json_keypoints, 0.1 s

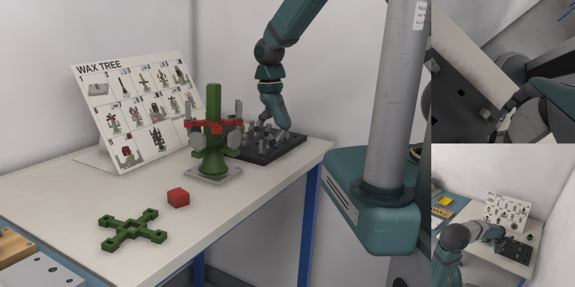R 443 260 865, 31 42 -85, -55 -66 -52, 14, tips 15 26 124, 15 67 125, 7 44 74. Base. Camera -572 439 1220, 94 -5 -34, -5 -100 1
{"arm": {"points": [406.1, 209.4, 968.1, 452.2, 271.0, 874.4, 433.3, 248.4, 856.5], "thumb": [15.2, 25.9, 124.4], "index": [15.2, 67.2, 125.5], "middle": [6.6, 43.6, 73.9]}, "base": [0.0, 0.0, 0.000]}

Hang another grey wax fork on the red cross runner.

{"arm": {"points": [406.2, 209.4, 961.9, 452.3, 271.4, 868.4, 433.1, 248.4, 850.3], "thumb": [15.3, 25.8, 124.4], "index": [15.1, 66.9, 125.4], "middle": [6.5, 43.8, 73.6]}}
